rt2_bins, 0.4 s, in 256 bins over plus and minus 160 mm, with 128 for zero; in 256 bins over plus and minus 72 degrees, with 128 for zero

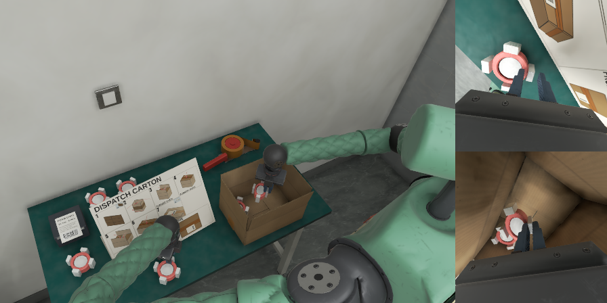R 591 -135 128, -1 0 -100, -80 -60 1, 8. L 599 318 45, 0 0 -100, 65 -76 0, 28. Base. Camera 5 567 1375, 51 -41 -75, -59 -81 5

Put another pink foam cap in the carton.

0 127 128 86 128 128 128 238 128 128 127 128 128 128 236 128 128 128
